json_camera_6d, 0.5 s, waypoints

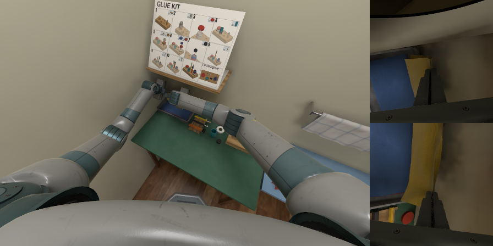R 27 -177 918, 28 -17 94, 32 -91 -26, 2. L -123 -245 966, 31 -16 94, 32 -91 -26, 2. Base. Head 6 54. Camera 799, 0 -58 -81
{"right": {"position": [0.027, -0.177, 0.918], "rotation": [-0.904, -0.377, 0.204, 0.321, -0.911, -0.261], "gripper": 0.002}, "left": {"position": [-0.123, -0.245, 0.966], "rotation": [-0.896, -0.379, 0.232, 0.319, -0.911, -0.260], "gripper": 0.002}, "base": [0.000, 0.000, 0.000], "head": [0.099, 0.947]}

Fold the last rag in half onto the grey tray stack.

{"right": {"position": [0.033, -0.192, 0.944], "rotation": [-0.904, -0.377, 0.200, 0.320, -0.909, -0.267], "gripper": 0.003}, "left": {"position": [-0.117, -0.259, 0.991], "rotation": [-0.896, -0.381, 0.228, 0.320, -0.910, -0.265], "gripper": 0.003}, "base": [0.000, 0.000, 0.000], "head": [0.099, 0.947]}
